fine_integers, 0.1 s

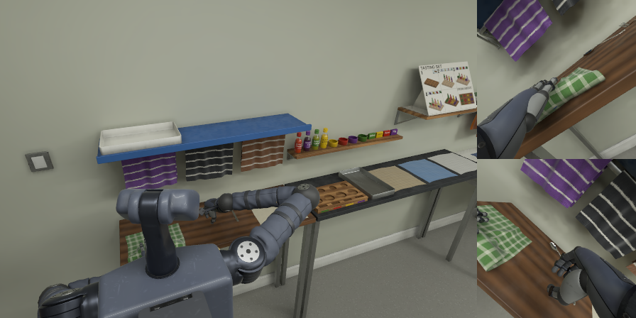R 547 -257 973, 20 3 -98, 97 15 21, 24, tips 15 27 124, 21 66 125, 4 66 125, -13 67 122, -27 69 109. L 520 1 844, 47 -2 -88, -88 3 -47, 30, tips 57 -104 74, 27 -144 96, 5 -153 102, -18 -145 97, -40 -123 85. Base. Camera -493 20 1816, 83 -33 -45, -38 -93 -1
54675,-25665,97268,19524,22717,2358,2394,1488,2723,12411,2138,6601,12493,383,6632,12506,-1264,6656,12168,-2731,6874,10921,51991,103,84413,-19218,19817,-4977,2981,5717,-10356,7400,2681,-14356,9642,464,-15317,10197,-1768,-14461,9741,-4010,-12276,8541,0,0,0

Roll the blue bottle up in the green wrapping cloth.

54675,-25660,97271,19523,22717,2363,2413,1461,2706,12413,2133,6648,12474,383,6638,12474,-1263,6641,12133,-2726,6892,10923,52928,96,84200,-19214,19817,-5001,2936,5575,-10372,7406,2687,-14310,9695,473,-15321,10191,-1759,-14465,9735,-4008,-12288,8528,0,0,-2
